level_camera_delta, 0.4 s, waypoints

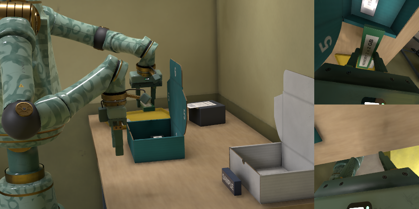R -127 412 1376, 0 100 0, 19 0 -98, 70. L -61 399 1872, -6 97 24, -98 -1 -21, 41. Base. Camera 1377, -1 21 98, 100 5 0

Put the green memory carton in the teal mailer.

R500500500500500500500 L498518370500507500498 B500500500
